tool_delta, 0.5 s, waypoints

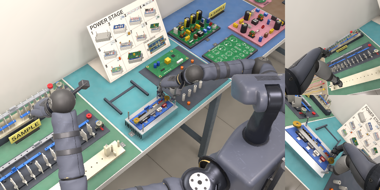R 121 1255 1087, 0 100 0, -85 0 53, 29, tips 14 25 124, 24 69 125, 6 69 125, -10 40 65, -22 39 59. L -287 980 740, 0 100 0, 77 0 -64, 96, tips 15 12 123, 21 -106 124, 4 -106 125, -13 -107 122, -28 -104 102. Base. Camera 1333, 1 75 66, 100 -1 0

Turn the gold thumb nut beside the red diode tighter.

R500500501500500500490t501504500i500495500m500493500r500500501l501500500 L501500500 B500500500
